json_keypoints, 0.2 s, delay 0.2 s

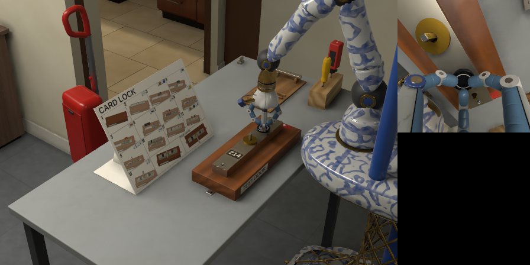R 365 104 91, 0 -1 -100, 51 -86 1, 20, tips 0 -20 132, 14 8 133, -15 8 133. Base. Camera -428 1508 1151, 50 -66 -56, -79 -61 0
{"arm": {"points": [365.4, 105.0, 210.9, 355.4, 121.2, 90.8, 375.5, 87.2, 91.0], "thumb": [0.0, -19.5, 132.4], "index": [14.1, 8.4, 132.7], "middle": [-15.1, 8.5, 132.6]}, "base": [0.0, 0.0, 0.000]}

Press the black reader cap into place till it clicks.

{"arm": {"points": [364.6, 104.7, 208.4, 357.9, 115.3, 88.4, 371.4, 92.5, 88.5], "thumb": [0.0, -13.0, 132.4], "index": [7.4, 4.4, 132.7], "middle": [-8.9, 5.3, 132.6]}, "base": [0.0, -0.1, 0.000]}
